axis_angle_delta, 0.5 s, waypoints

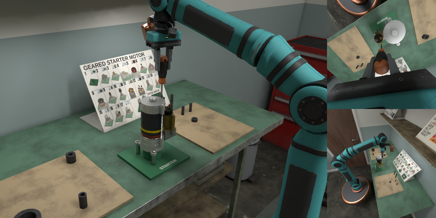R 590 -62 339, 0 0 -100, 39 92 0, 31. Base. Camera 8 739 654, 52 -73 -44, -80 -59 4

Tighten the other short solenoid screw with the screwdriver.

position: 0.1 0.2 -0.2; rotation: 0.00 0.01 -1.00 67.1; gripper: 2.2
base: 0.0 0.0 0.0
